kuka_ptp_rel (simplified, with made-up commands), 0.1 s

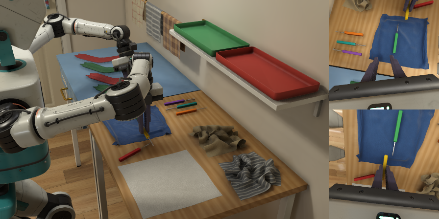R joints 108 24 -102 93 -74 85 -23, 466 -84 832, 0 1 -100, 100 -1 0, 10. L joints 105 46 -101 93 -67 67 -29, 527 141 848, 12 -41 -91, -96 -29 0, 40. Torso joints 199. Base. Camera 96 -1138 1554, 34 80 -50, 92 -39 0

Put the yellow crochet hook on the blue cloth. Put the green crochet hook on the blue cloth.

R: PTP_REL {A1 -0.48, A2 -2.51, A3 0.27, A4 -1.60, A5 -0.02, A6 -0.18, A7 0.94}
R: GRIP(6.9)
L: PTP_REL {A1 0.16, A2 0.60, A3 -0.30, A4 0.17, A5 -1.10, A6 -1.25, A7 2.59}
L: GRIP(46.1)
